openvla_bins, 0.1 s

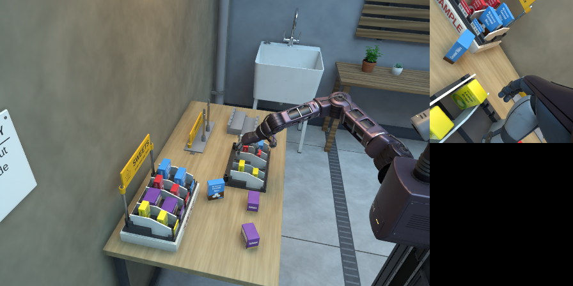R 142 41 1364, -2 68 73, -100 -8 5, 61, tips 12 2 104, 19 76 106, 6 76 105, -9 33 55, -18 33 50. Base. Camera 965, 4 -81 -58

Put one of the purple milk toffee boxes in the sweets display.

127 142 112 125 124 126 194 128 128 128 128 128 128 128 128 128 128 128 128 128 128 128 128 128 128
